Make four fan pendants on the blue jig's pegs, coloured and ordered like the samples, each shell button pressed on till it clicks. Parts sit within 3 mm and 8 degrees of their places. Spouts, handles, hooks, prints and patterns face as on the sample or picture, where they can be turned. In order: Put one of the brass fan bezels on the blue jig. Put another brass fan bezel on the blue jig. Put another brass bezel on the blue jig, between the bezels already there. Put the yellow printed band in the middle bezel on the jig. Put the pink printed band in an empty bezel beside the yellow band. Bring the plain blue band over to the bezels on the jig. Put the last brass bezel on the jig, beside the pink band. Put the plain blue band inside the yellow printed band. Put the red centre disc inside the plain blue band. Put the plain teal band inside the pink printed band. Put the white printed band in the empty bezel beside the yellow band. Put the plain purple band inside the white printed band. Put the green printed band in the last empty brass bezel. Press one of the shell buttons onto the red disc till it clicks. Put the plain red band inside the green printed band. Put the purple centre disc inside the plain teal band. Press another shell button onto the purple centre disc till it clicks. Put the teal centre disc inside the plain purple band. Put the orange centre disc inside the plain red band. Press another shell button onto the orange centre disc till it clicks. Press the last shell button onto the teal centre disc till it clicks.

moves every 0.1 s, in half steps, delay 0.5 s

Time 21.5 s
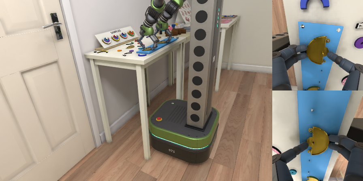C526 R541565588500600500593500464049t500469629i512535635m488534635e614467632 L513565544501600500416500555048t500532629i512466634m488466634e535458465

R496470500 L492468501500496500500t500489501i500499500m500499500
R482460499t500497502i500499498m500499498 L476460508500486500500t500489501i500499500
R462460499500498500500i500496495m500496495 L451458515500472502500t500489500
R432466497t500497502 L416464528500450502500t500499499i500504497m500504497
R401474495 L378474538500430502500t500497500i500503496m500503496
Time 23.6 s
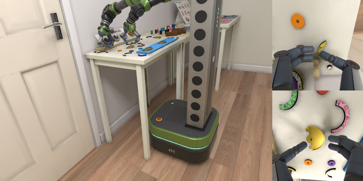C526 R484563585500600500594500467051t500465632i512533633m488534633e575473605 L442563565501600500434500425013t500514629i512484630m488483630e514472529

hold
R502506500 L502504500500504500500
R502514502500500498500 L502510498500508500500
R502520502 L504516498500510500500
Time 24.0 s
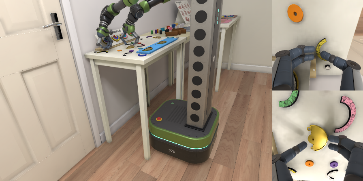C526 R482564585500600500594500467051t500465632i512533633m488534633e573472604 L440565566500600500437500422013t500515629i512485631m488485631e512471531

R502520502 L502516498500510500500
R502518502 L502514498
R502514500 L502510500
R502508500 L502506500
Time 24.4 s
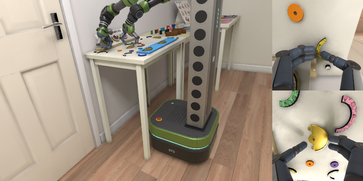C526 R482565585500600500594500467051t500465632i512533633m488534633e573472604 L440565566500600500437500423013t500515629i512485631m488485631e511471531

hold
Ri500500501
Rt500504498i500499500 Lt500496500i500504500m500504500
Rt500505498 Lt500495500i500505500m500505500
